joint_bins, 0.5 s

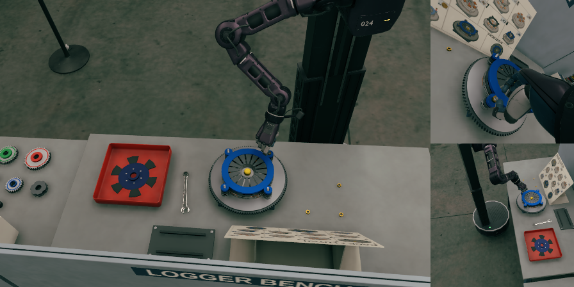R joints -29 65 -24 118 -5 -62 103, 278 -362 971, 0 0 -100, 76 -64 0, 9, tips 14 24 90, 15 55 92, 5 37 62, -8 34 55, -18 33 50. Torso joints 924. Base. Camera 1072 -592 2170, -58 3 -81, 16 98 -7

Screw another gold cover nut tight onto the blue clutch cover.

179 100 112 129 143 97 86 47 128 126 128 128 130 128 128 128 128 128 128 128 128 128 128 128 128 128 128
